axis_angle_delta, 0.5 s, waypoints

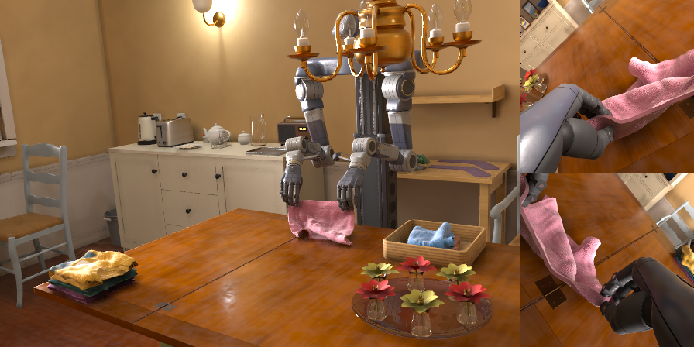R 495 -24 855, 8 1 -100, 90 43 8, 0, tips 14 47 121, 22 59 126, 2 57 124, -13 52 122, -28 54 110. L 470 178 855, 8 1 -100, -100 -2 -8, 0, tips 15 -49 120, 21 -61 126, 5 -58 125, -12 -52 122, -28 -54 109. Base. Camera 2075 1108 1362, -76 -62 -19, -62 78 -7

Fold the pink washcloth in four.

right position: 3.7 -0.1 5.3; rotation: 0.03 -0.39 -0.92 3.2; thumb: 0.7 3.2 -2.1; index: -0.2 -2.7 -1.3; middle: 0.2 -1.1 -0.5; ring: 0.0 0.0 0.0; little: 0.0 0.0 0.0
left position: 4.1 -0.1 5.3; rotation: 0.09 -0.51 -0.86 3.0; thumb: 0.6 -3.2 -2.1; index: -0.2 2.8 -1.3; middle: 0.0 1.2 -0.5; ring: 0.0 -0.1 0.0; little: 0.0 0.0 0.0
base: 0.0 0.0 0.0
